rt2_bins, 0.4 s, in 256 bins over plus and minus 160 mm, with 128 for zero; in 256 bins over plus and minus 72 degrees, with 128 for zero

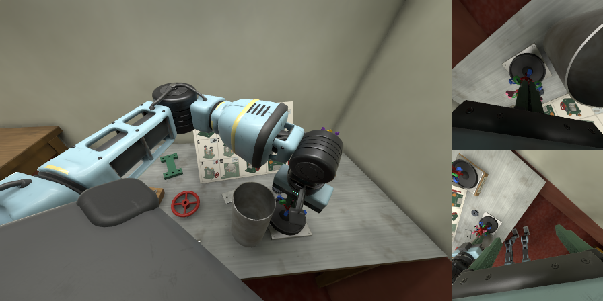R 535 -257 384, 0 0 -100, 0 -100 0, 110. L 455 31 139, 19 -2 -98, 7 100 -1, 3. Base. Head 36 41. Camera 172 50 522, 61 44 -66, 59 -81 0

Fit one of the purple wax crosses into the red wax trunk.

0 128 128 128 128 128 128 0 128 128 128 128 128 128 200 128 128 128 128 128
